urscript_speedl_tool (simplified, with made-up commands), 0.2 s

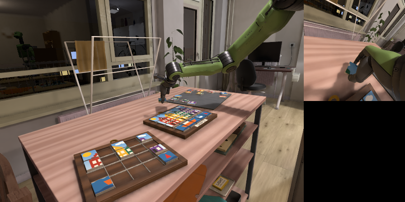R 46 268 936, -18 97 14, -1 -15 99, 26, tips 15 19 124, 15 73 125, 6 45 63, -11 43 56. Base. Camera 335, -1 29 96, 100 5 0

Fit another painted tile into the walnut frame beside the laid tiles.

speedl(in_tool([0.011, -0.048, 0.000, 0.12, -0.10, 0.11]), a=5)
rq_move(227)
set_thumb([0.000, 0.000, 0.000])
set_index([0.000, 0.000, 0.000])
set_middle([0.000, 0.000, 0.000])
set_ring([0.000, 0.000, 0.000])
set_base([0.000, 0.000, 0.00])
